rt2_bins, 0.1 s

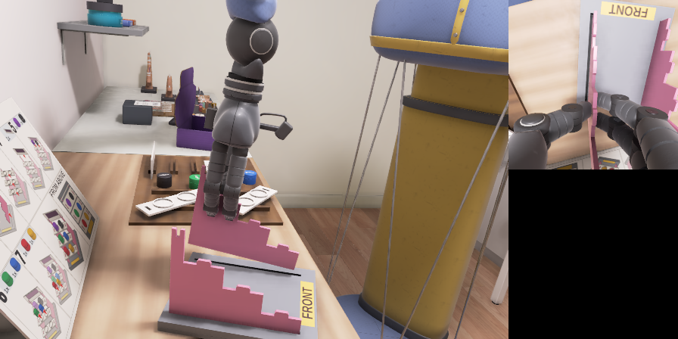R 802 -22 914, 10 -2 -99, 77 63 6, 0, tips 0 -12 175, 15 10 177, -15 10 177. Base. Camera 1211 424 1198, -69 -64 -34, -71 70 10

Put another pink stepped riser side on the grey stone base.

0 128 128 128 128 128 128 255 128 128 128 128 128 128 128 128 128 128 128 128
